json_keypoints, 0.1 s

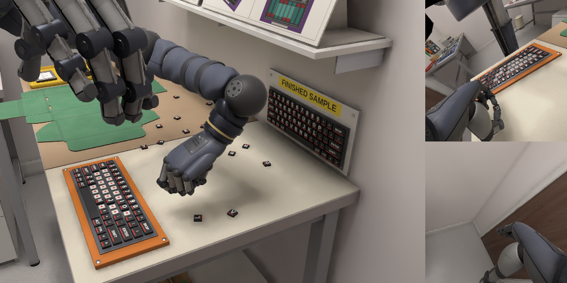R 517 35 386, 0 0 -100, 100 0 0, 96, tips 15 -12 123, 21 106 124, 4 106 125, -13 107 122, -28 104 102. L 375 350 42, -12 7 -99, 51 86 0, 4, tips 18 -33 107, 19 -59 108, 6 -45 64, -10 -42 58, -22 -41 52. Base. Camera 747 -151 485, -46 75 -47, 85 52 0
{"right": {"points": [517.1, 34.7, 506.5, 459.0, 34.6, 386.5, 575.0, 34.6, 386.5], "thumb": [14.9, -12.0, 123.1], "index": [21.1, 105.6, 124.2], "middle": [3.9, 106.3, 125.3], "ring": [-12.5, 106.7, 121.6], "little": [-28.1, 104.3, 102.2]}, "left": {"points": [388.5, 341.6, 160.7, 380.7, 360.1, 41.8, 368.4, 339.3, 41.8], "thumb": [17.9, -32.6, 106.7], "index": [18.6, -58.8, 108.0], "middle": [6.2, -44.6, 64.3], "ring": [-9.6, -41.8, 58.1], "little": [-21.6, -40.8, 52.4]}, "base": [0.0, 0.0, 0.000]}

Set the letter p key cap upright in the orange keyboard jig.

{"right": {"points": [517.1, 34.4, 506.5, 459.1, 34.4, 386.6, 575.1, 34.4, 386.5]}, "left": {"points": [364.4, 312.1, 160.6, 363.3, 331.5, 41.7, 346.6, 319.9, 41.7], "thumb": [17.7, -35.3, 105.0], "index": [19.2, -54.9, 105.7], "middle": [6.2, -44.2, 64.6], "ring": [-9.7, -41.9, 57.9], "little": [-21.2, -40.5, 53.0]}}
